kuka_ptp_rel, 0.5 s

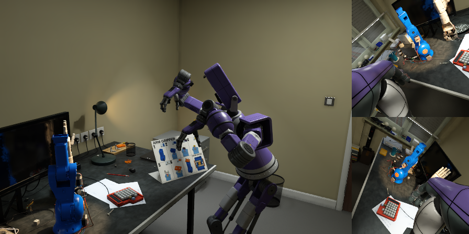R joints 139 57 -60 117 96 -104 47, 403 -190 539, 0 -3 -100, 97 25 0, 80, tips 15 -1 124, 23 94 125, 6 94 125, -10 40 66. L joints 104 49 -42 131 72 -114 65, 430 173 423, 0 0 -100, -100 0 0, 96, tips 15 12 123, 21 -106 124, 4 -106 125, -13 -107 122. Torso joints 441. Base. Camera 979 1454 908, -34 -91 -23, -94 35 1

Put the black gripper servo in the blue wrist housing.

R: PTP_REL {A1 0.04, A2 0.07, A3 0.05, A4 0.08, A5 0.07, A6 -0.03, A7 0.03}
R: GRIP(80.5)
L: PTP_REL {A1 0.05, A2 -0.02, A3 0.02, A4 0.10, A5 0.07, A6 -0.08, A7 0.11}
SET_base({forward -98.3, left -91.7, turn_left 3.62})
